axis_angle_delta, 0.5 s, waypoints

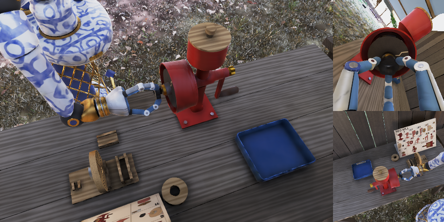R 555 64 170, 39 92 0, 86 -36 37, 39, tips 0 -28 146, 23 14 146, -24 14 146. Base. Camera 902 -195 734, -40 36 -84, 67 74 -1

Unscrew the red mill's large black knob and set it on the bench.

position: -0.1 -0.3 0.1; rotation: -0.39 -0.92 0.00 59.6; gripper: 2.5; thumb: 0.0 3.1 -1.7; index: -3.7 -2.2 -2.6; middle: 3.6 -2.2 -2.6
base: 0.0 0.0 0.0
